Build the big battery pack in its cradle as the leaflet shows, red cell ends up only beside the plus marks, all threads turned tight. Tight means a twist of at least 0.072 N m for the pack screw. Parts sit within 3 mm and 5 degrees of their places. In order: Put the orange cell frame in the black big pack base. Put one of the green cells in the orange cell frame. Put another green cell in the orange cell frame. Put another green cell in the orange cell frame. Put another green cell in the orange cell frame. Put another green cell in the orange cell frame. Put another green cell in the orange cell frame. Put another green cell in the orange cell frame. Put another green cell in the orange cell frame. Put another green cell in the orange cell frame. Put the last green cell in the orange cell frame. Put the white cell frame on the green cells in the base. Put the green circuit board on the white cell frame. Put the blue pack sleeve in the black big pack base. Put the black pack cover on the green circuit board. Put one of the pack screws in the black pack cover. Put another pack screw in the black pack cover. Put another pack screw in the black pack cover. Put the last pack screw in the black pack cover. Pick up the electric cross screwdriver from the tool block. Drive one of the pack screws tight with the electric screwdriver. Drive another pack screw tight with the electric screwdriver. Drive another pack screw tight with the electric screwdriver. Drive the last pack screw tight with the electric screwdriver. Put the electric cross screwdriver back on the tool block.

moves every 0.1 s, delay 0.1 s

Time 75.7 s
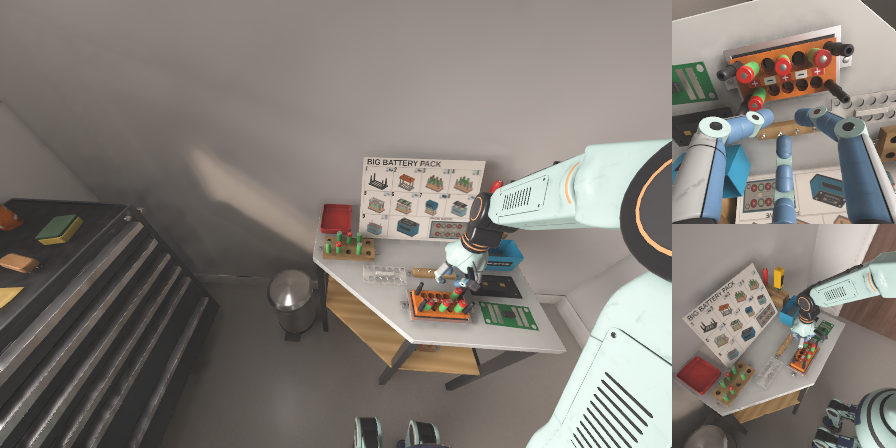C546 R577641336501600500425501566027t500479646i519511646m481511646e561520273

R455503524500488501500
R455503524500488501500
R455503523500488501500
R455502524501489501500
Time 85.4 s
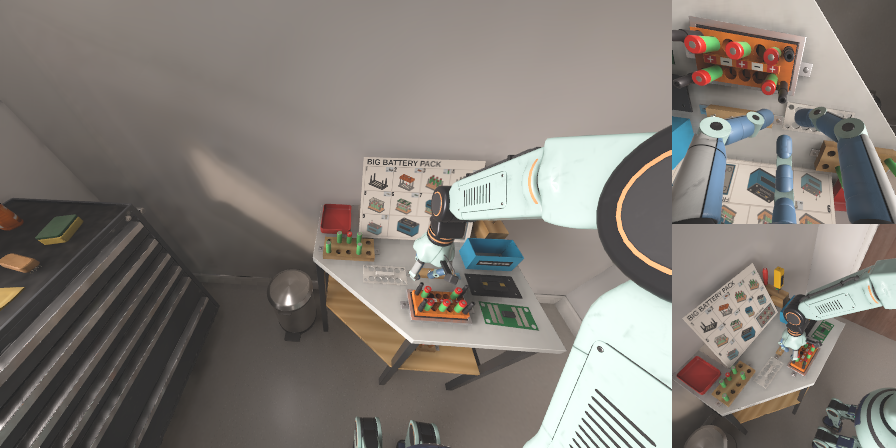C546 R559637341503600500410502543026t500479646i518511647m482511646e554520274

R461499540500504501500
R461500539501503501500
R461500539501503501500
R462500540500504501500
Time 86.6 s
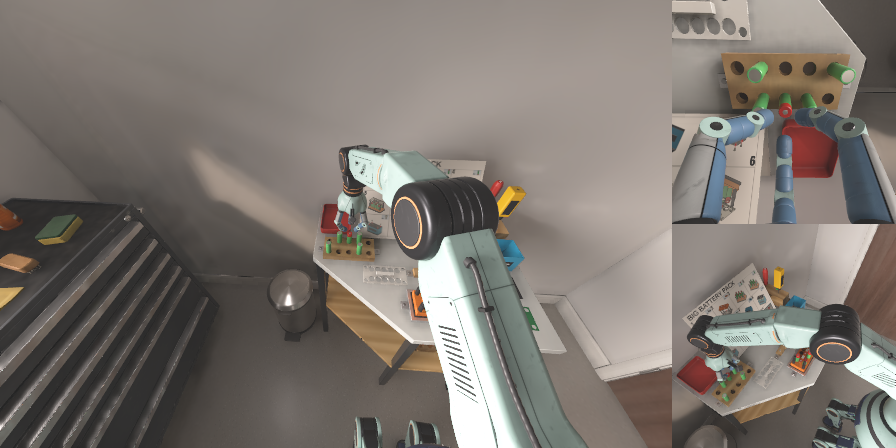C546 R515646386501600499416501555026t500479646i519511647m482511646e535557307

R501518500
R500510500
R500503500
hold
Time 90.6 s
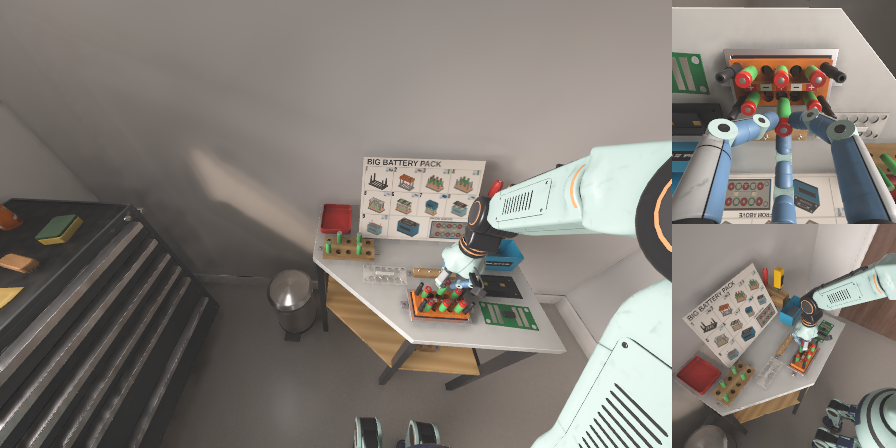C546 R579642330500600500417500555013t500485646i513507646m487507646e562519271

hold
hold
hold
R500500500
R500502500
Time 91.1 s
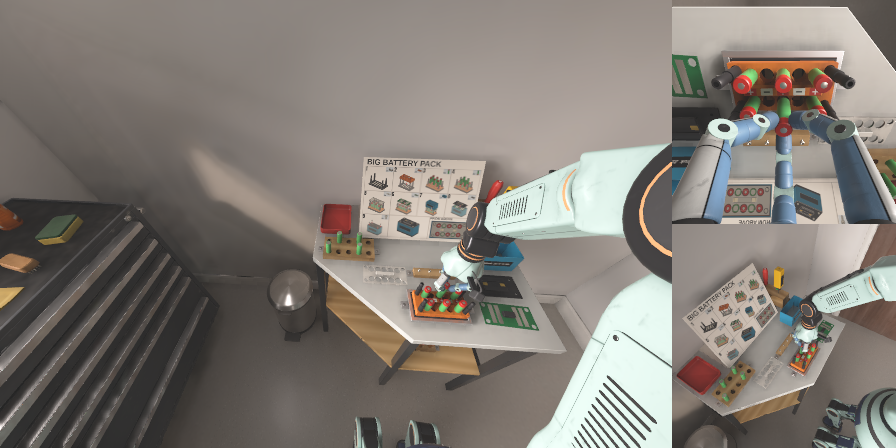C546 R580644330500600500417500555013t500485646i513507646m487507646e562519271

R501504499
R501506499
R500506500
R500505500
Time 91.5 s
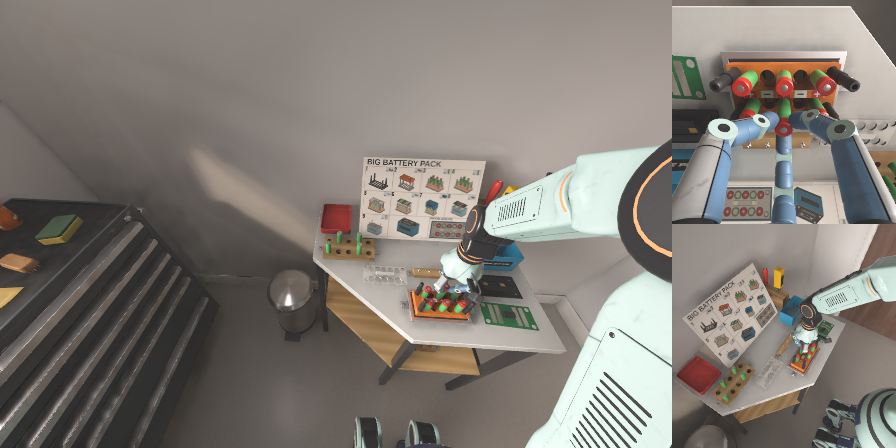C546 R580646330500600500417500555013t500485646i513507646m487507646e563520273

R500505500
R500506500
R500506500
R500505500
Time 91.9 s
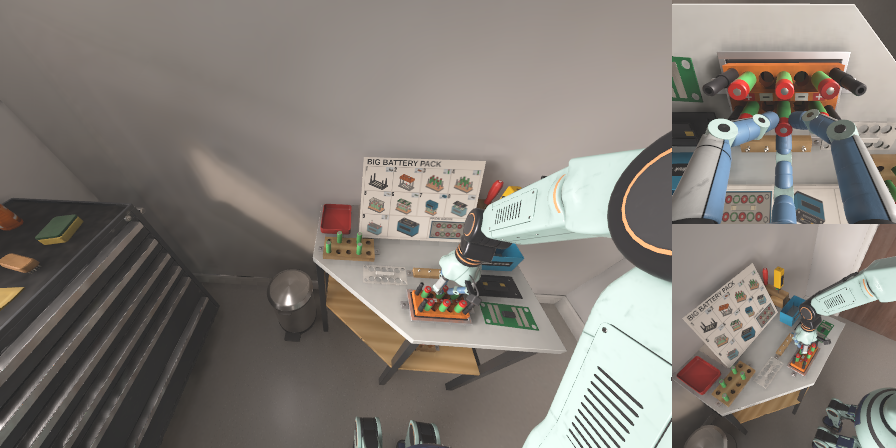C546 R580649330500600500417500555013t500485646i513507646m487507646e563521274

R500504500
R500504500t500506497i493495496m508495495
Rt500502499i497498499m503498499
Rt500499500i501500500m499500500
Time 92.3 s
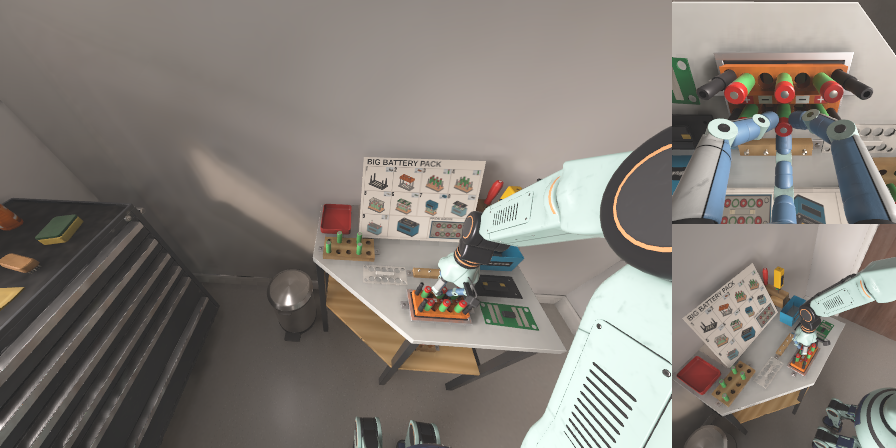C546 R580650330500600500417500555014t500485646i513507646m487507646e563522275

Rt500497500i502502500m497502500
Rt500497500i503502500m497502500
hold
Ri502501500m498501500
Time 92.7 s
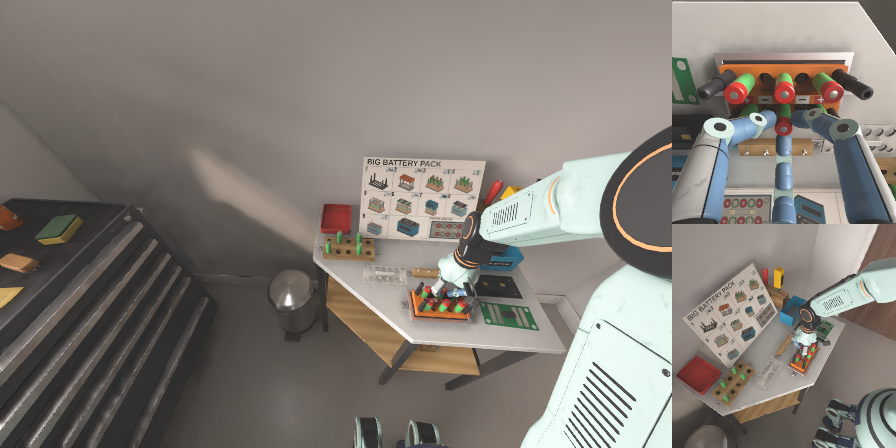C546 R580650330500600500417500555022t500481646i516509647m483509646e563522275

Rt500499500i502501500m499501500
Rm499501500
Rt500499500i501501500
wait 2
R499488500
R498477502t500499500i501501500m499501500
R489475510
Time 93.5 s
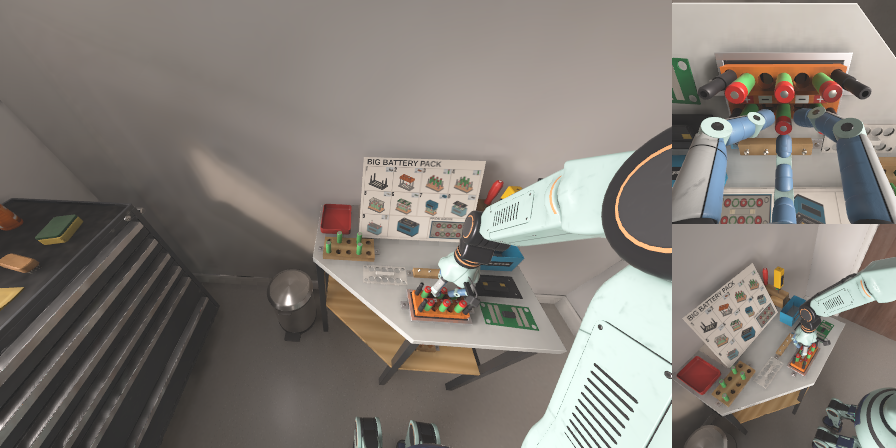C546 R580647330500600500417500555024t500480646i518510647m482510646e562520272

R479480520
R470489530
R464496537
R461499539
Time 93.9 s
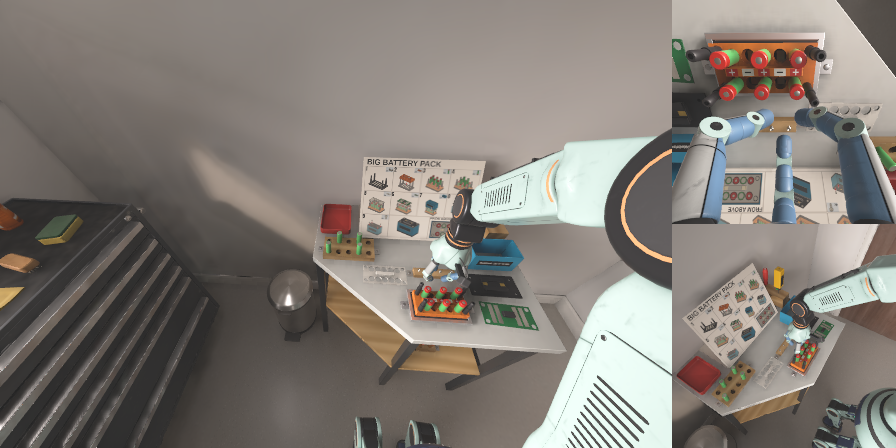C546 R569640340500600500417500555026t500479646i518511647m482511646e558521276

R461499539
R460500539
R460500539
R461500539
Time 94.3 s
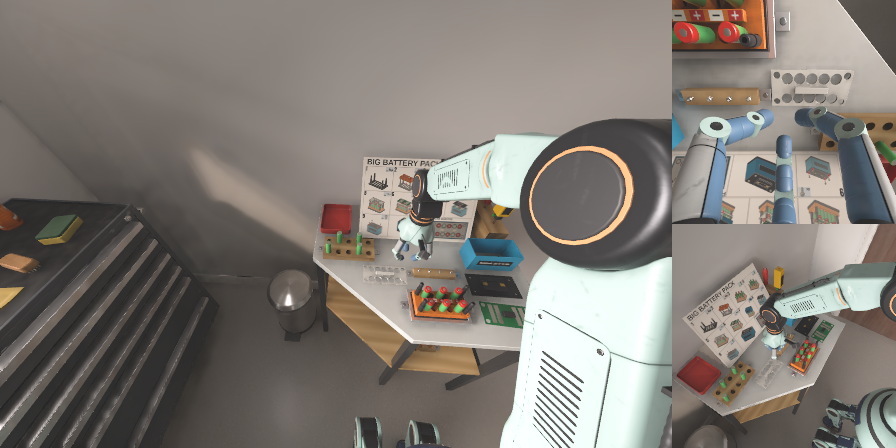C546 R552639358501600500417501555026t500479646i519511647m482511646e552529287

R461499538
R461499539
R462501538
R465506535
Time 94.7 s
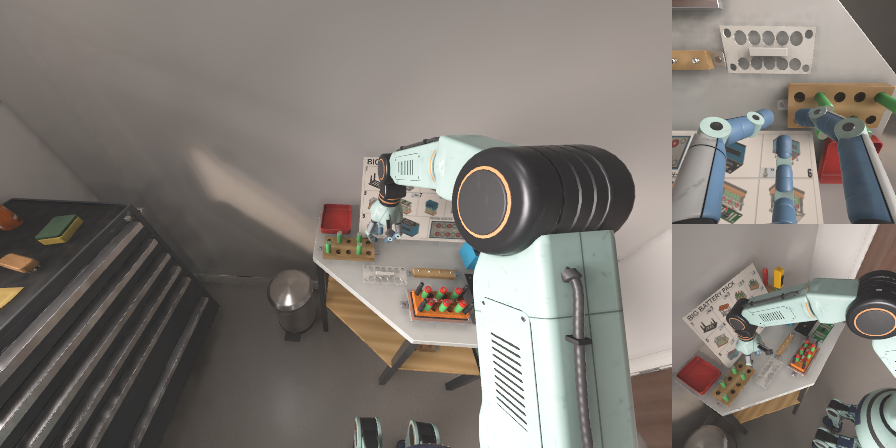C546 R535639375501600500417501555026t500479646i519511647m482511646e544541298

R470512529
R482521518
R493528507
R499526502
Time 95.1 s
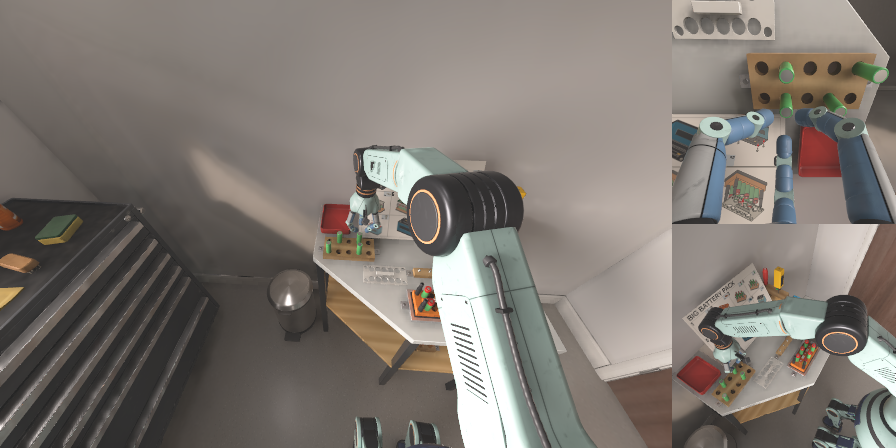C546 R524646385501600500417501555026t500479646i519511647m482511646e540553306

R501519500
R501510500
hold
hold
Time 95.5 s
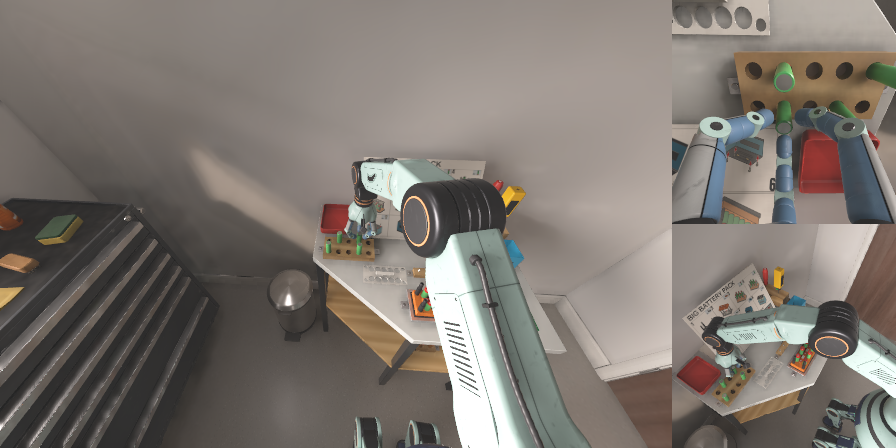C546 R524653386500600500417500555026t500479646i519511647m482511646e539555307

Rt500504500i496497500m504498500
hold
Rt500504500i496497500m504497500
Rt500504500i495498500m504497500
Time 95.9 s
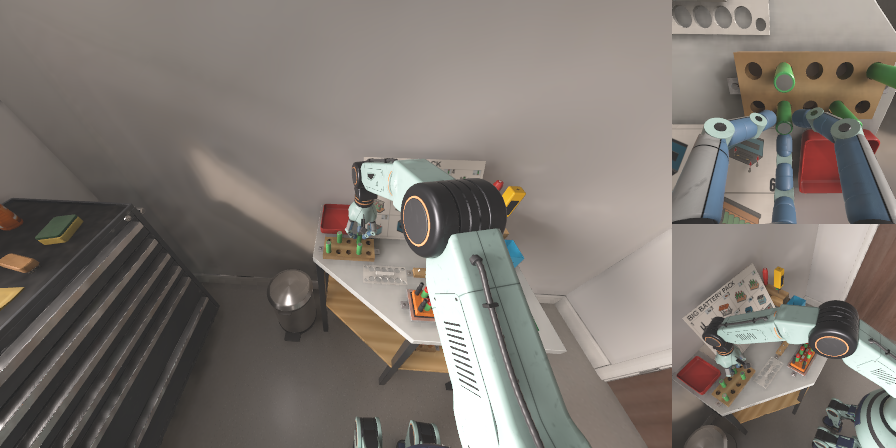C546 R524653386500600500417500555018t500483646i515508647m485509647e539555307

Rt500504500i495498500m504497500
Rt500500501i499500500m502499500
Rt500502498i496497497m504498497
Rt500506497i491495495m508495495
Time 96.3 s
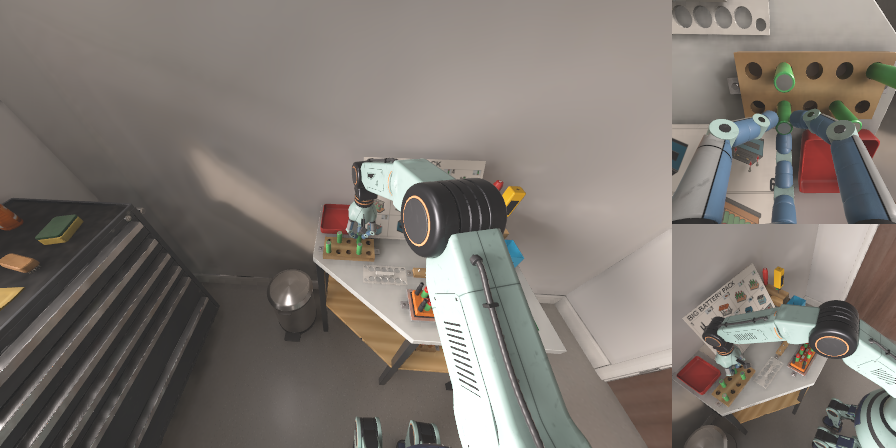C546 R524653386500600500417500555015t500484647i514508647m486508647e539555307

Rt500509495i488493493m511494493
Rt500508496i489494494m510494494
hold
Rm510495495
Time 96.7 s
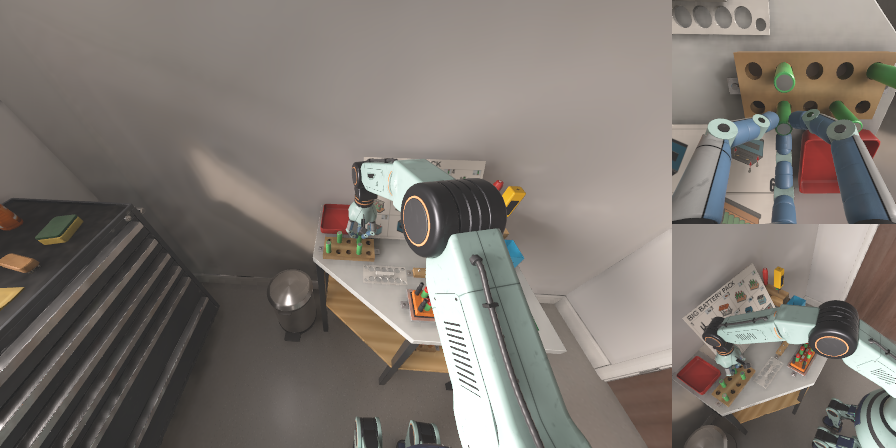C546 R524653386500600500417500555013t500485646i513507646m487507646e539555307

hold
R500498500
R500488500
R501476499
R505467493
R510463486
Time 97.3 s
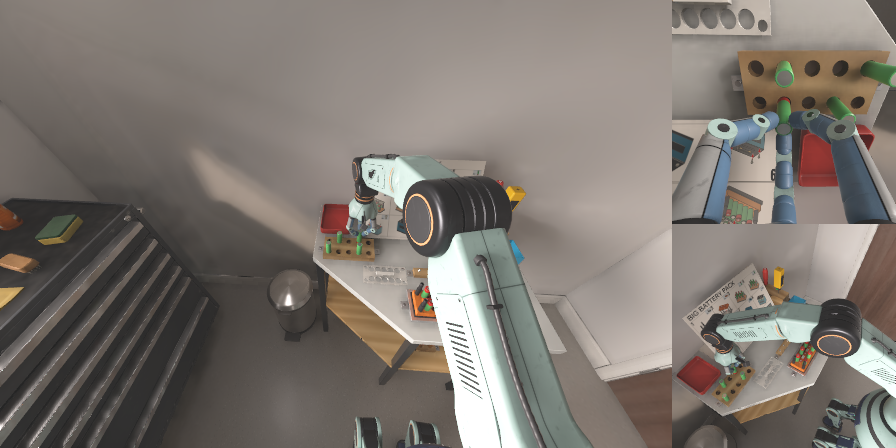C546 R525646385500600501417500555013t500485646i513507646m487507646e540550304

R519469475
R527477465
R531482460
R533485458
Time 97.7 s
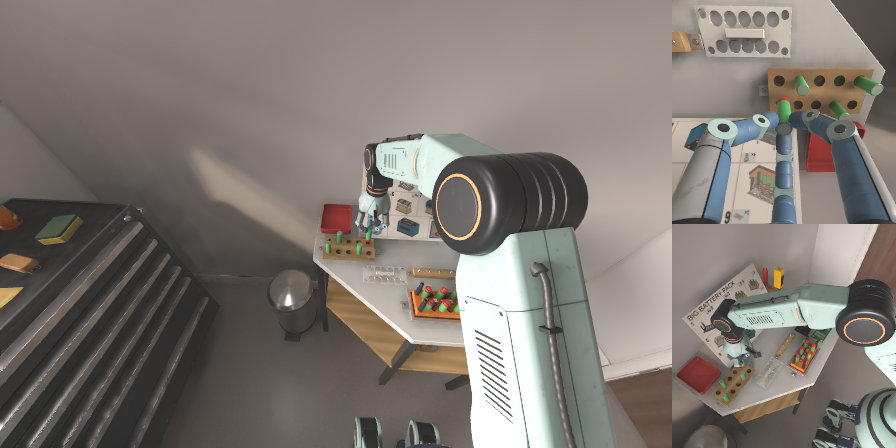C546 R534633373500600501417499555013t500485646i513507646m487507646e546534291

R533488458
R532490458
R533491457
R533493457
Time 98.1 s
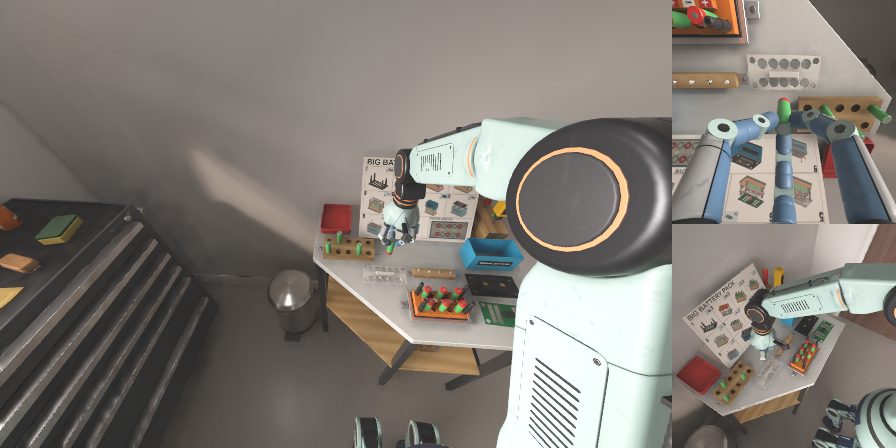C546 R548628354500600501417499555013t500485646i513507646m487507646e553521275

R533496458
R534498457
R533500457
R532503459
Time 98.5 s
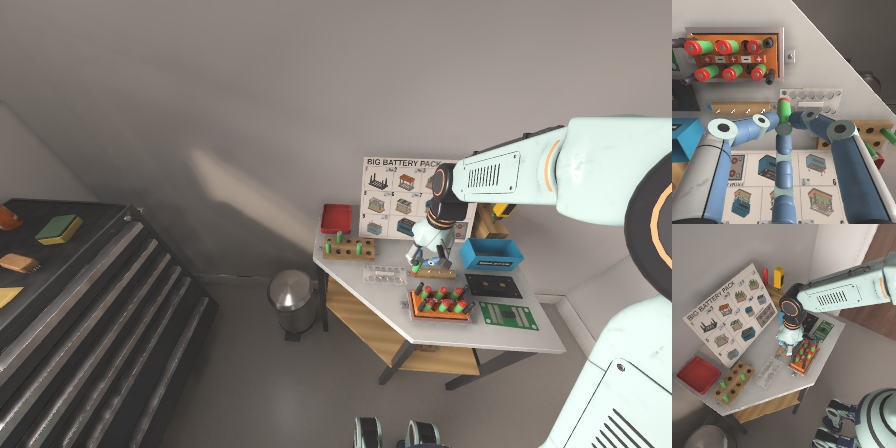C546 R563627335500600501417499555013t500485646i513507646m487507646e556514261

R527512465
R520520475
R512527487
R504529496
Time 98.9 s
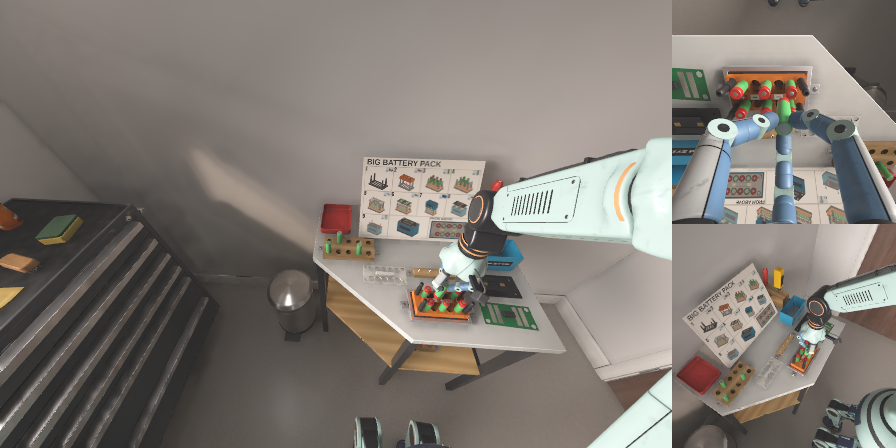C546 R573633321499600501417499555013t500485646i513507646m487507646e558513258

R500526499
R500519500
R500510500
hold
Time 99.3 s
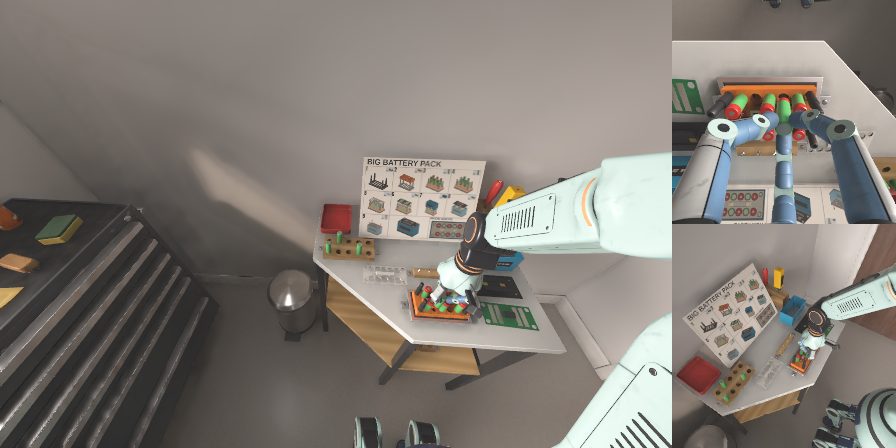C546 R574643321500600500417500555013t500485646i513507646m487507646e559516264

hold
hold
R500502500m509494495
R500505500
R500506500
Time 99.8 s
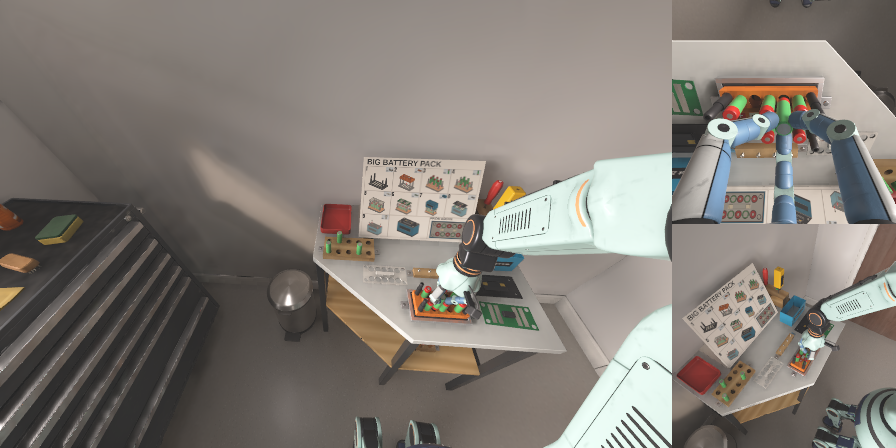C546 R574644321500600500417500555013t500485646i513507646m487507646e560516265

R500505500
R500504500
R500504500t500507497i491494495m508495496
R500502500t500503499i496497498m504498498
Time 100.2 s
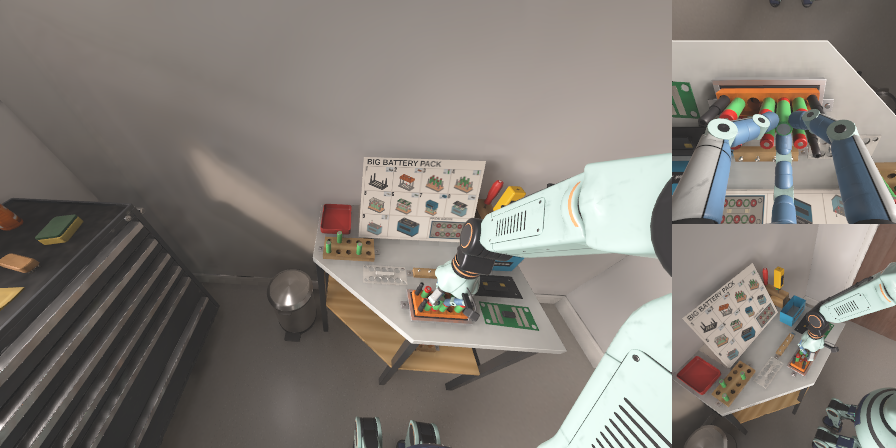C546 R574646321500600500417500555013t500485646i513507646m487507646e560517267

R500499500t500499500i501500500m499500500
R500498500t500497500i502502500m498501500
Rt500497500i503502500m497502500
hold
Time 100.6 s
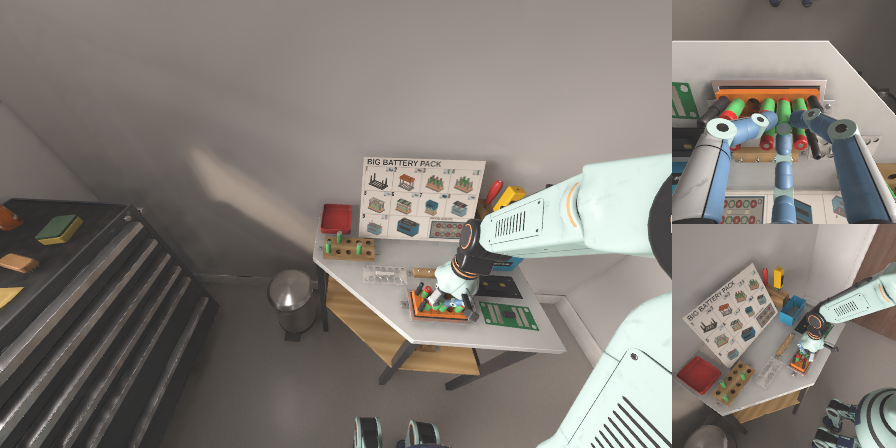C546 R574646321500600500417500555018t500483646i515508646m485508646e560517267

Ri503501500
Rt500499500i502501500m499501500
Rt500499500m499501500
Rt500498500i501501500m498501500
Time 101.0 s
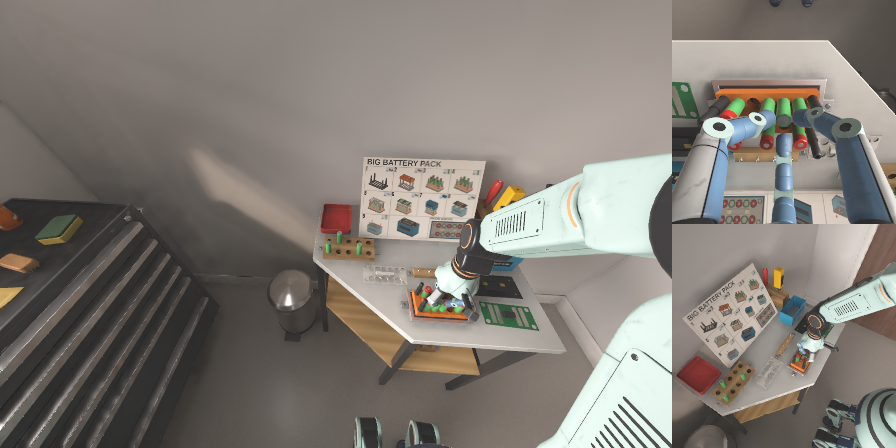C546 R574646321500600500417500555023t500481646i517509646m483509646e560517266

R497493503i501501500
R493484508t500498500
R482483518
R470487530
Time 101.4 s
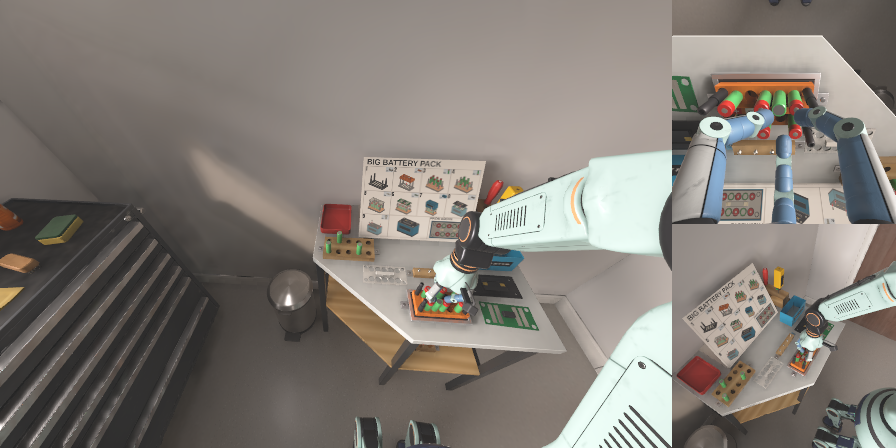C546 R570641325500600500417500555026t500479646i518510646m482510646e558516265

R464491537
R463494539
R462496539
R462497539
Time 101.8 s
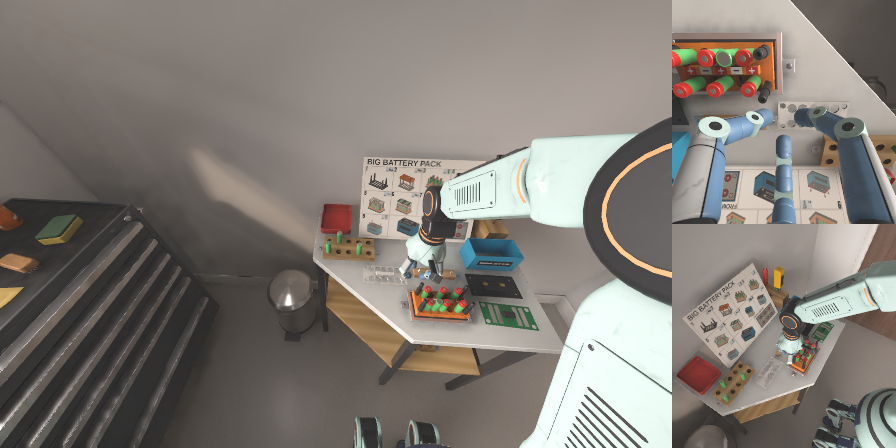C546 R554638342501600500417501555026t500478646i518510646m482510646e554520274

R462499539
R462500539
R461501540
R463503539
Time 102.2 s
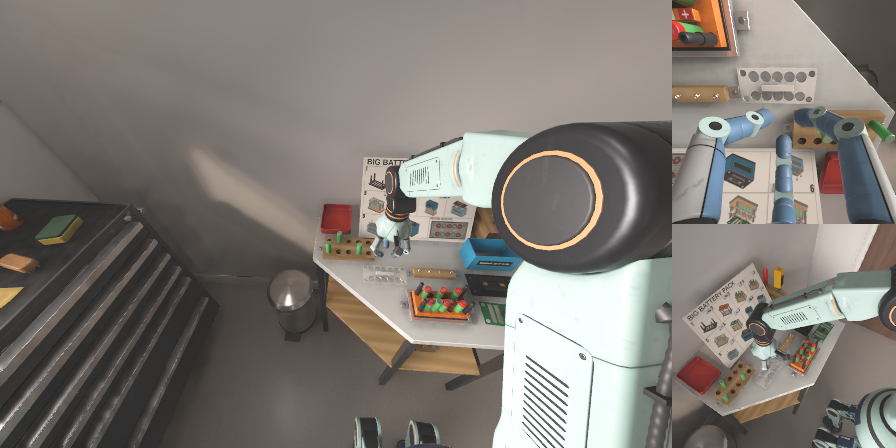C546 R537637360501600500417501555026t500478646i518510646m482510646e547529286

R465507536
R470513531
R480522521
R491529510
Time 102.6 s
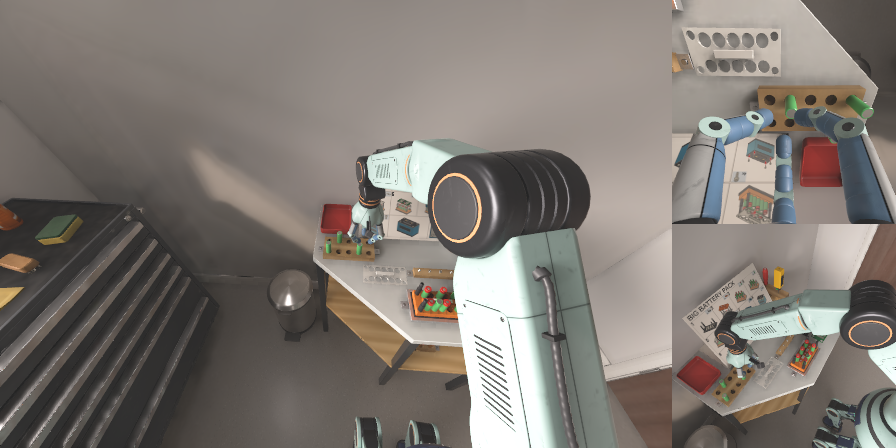C546 R524643373501600500417501555026t500478646i518510646m482510646e541541297

R498527502
R501521500
R501512500
hold
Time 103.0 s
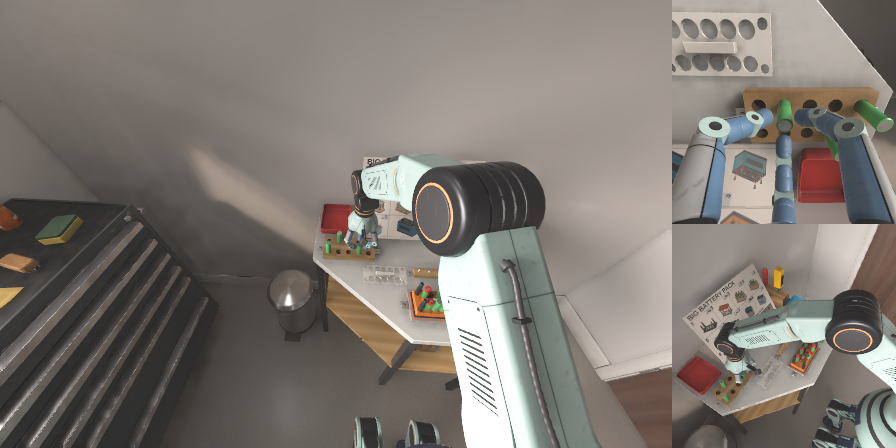C546 R523653374500600500417500555026t500478646i518510646m482510646e540545301

hold
Rt500501500i498499500m501500500
Rt500504500i496498500m504498500
Ri496498500
Rt500504500i496498500m504498500
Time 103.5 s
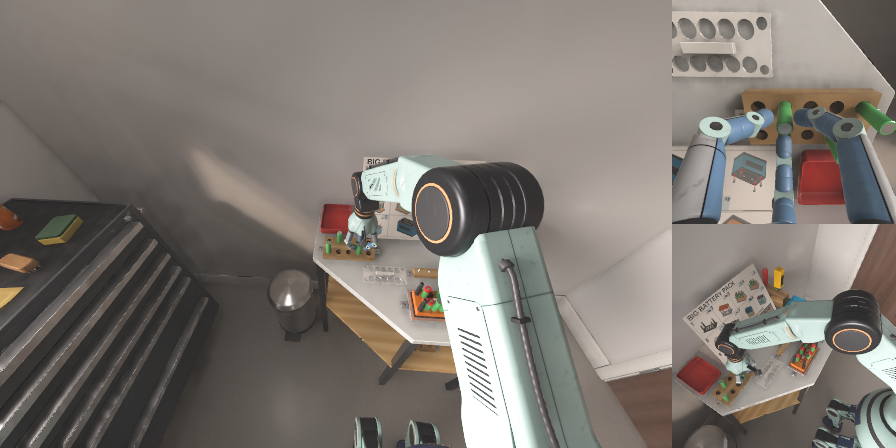C546 R523653374500600500417500555022t500481646i516509647m483509646e540545300

Rt500504500i496498500m504498500
Rt500504500i496498500m504498500
Rt500504500i499500500m500501500
Rt500502499i496498498m503498498
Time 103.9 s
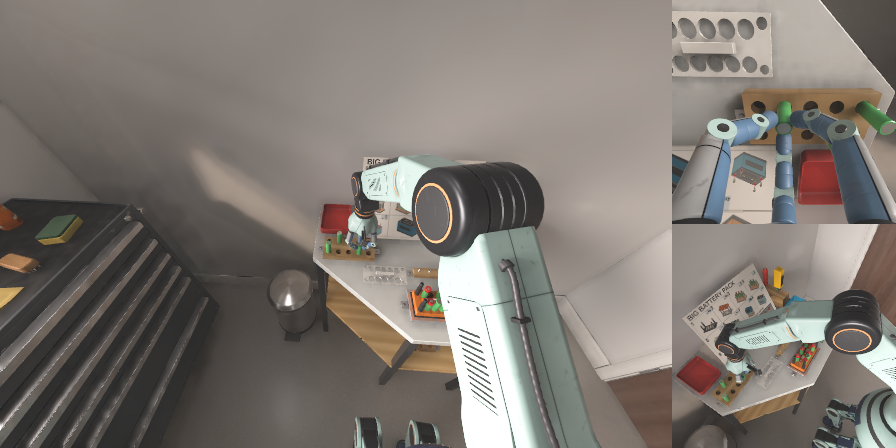C546 R523653374500600500417500555015t500484647i514508647m486508647e540545300

Rt500504497i492495495m508495495
Rt500507496i488492493m512492493
Rm511494494
Ri489494494
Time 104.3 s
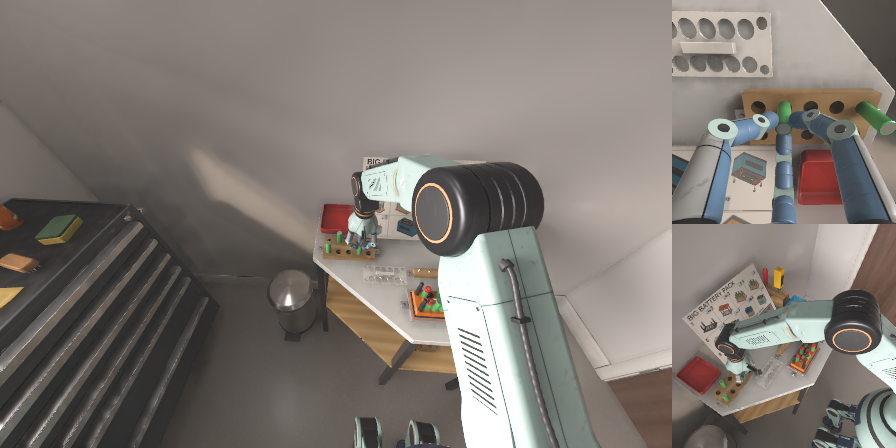C546 R523653374500600500417500555013t500485646i513507646m487507646e540545300

Rm510495495
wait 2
R500488500
R501475499
R508466493
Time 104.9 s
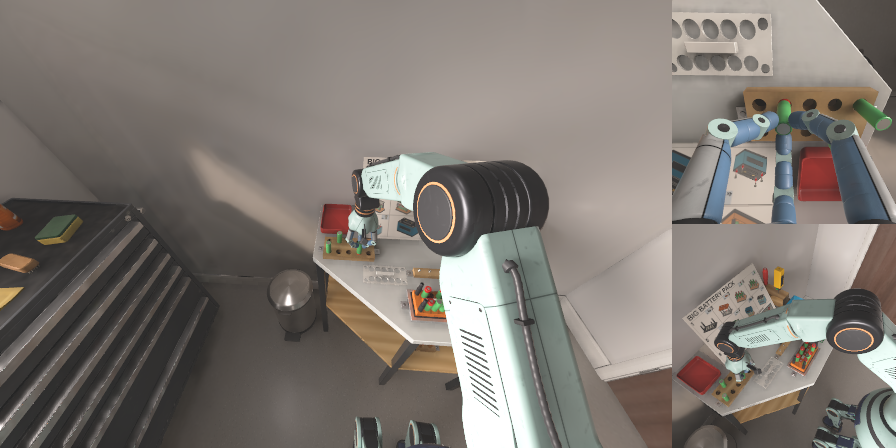C546 R524647373500600501417500555013t500485646i512507646m487507646e540542298

R517464486
R526467477
R534473471
R538477468
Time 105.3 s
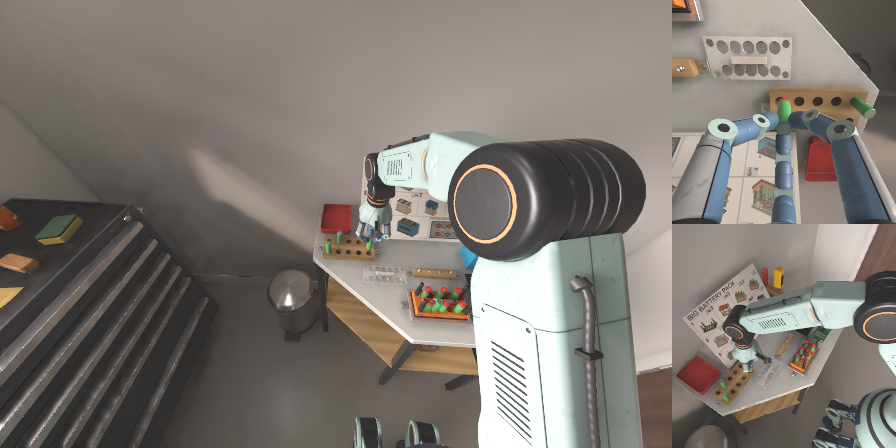C546 R534633364500600501417499555013t500485646i512507646m487507646e546530287

R538480467
R539484466
R540487466
R541490465
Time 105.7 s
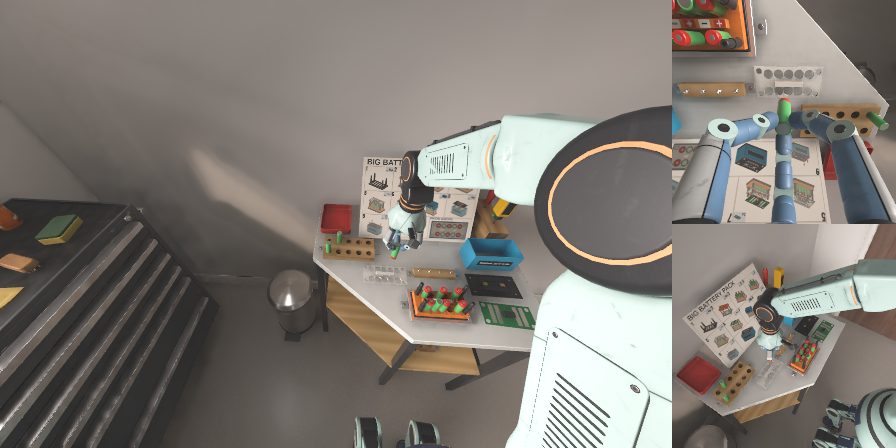C546 R551626349500600501417499555013t500485646i512507646m487507646e553520273

R541493465
R541497465
R541500465
R542504465
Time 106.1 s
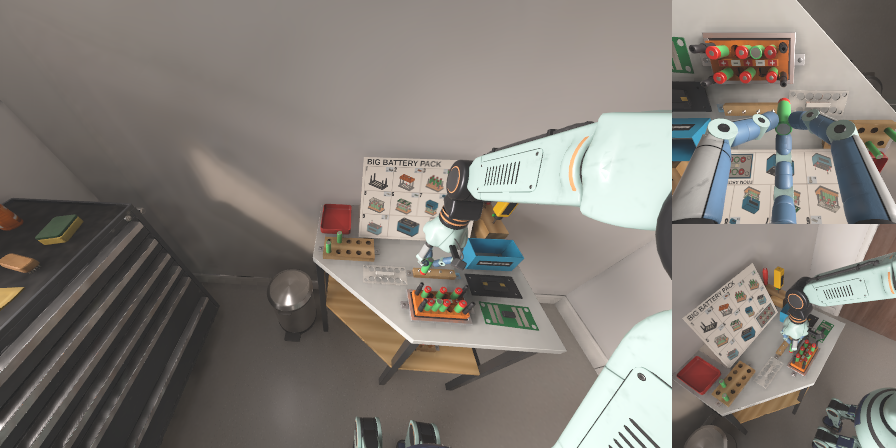C546 R569624334499600501417499555013t500485646i512507646m487507646e557514261

R540509466
R533517472
R525524479
R514530489
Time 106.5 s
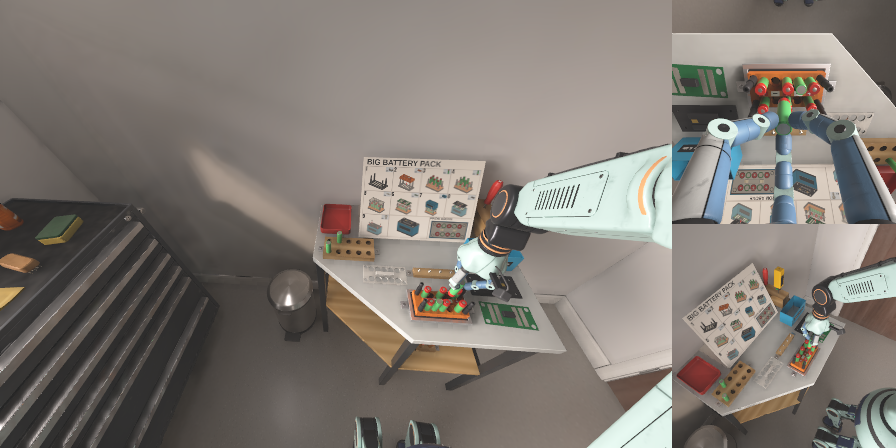C546 R584631321499600501417499555013t500485646i512507646m487507646e560513258

R505530497
R500526499
R500519500
R500510500
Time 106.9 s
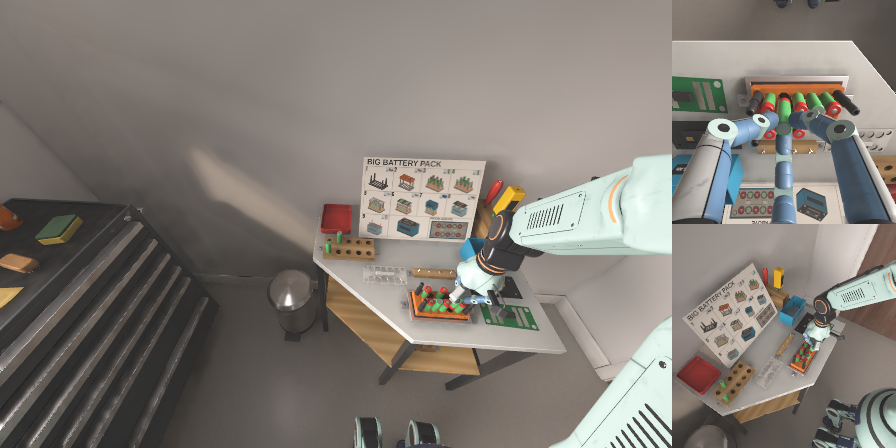C546 R585642320500600500417500555013t500485646i512507646m487507646e563516265

hold
hold
hold
R500501500500500499500
R499503500499500498500
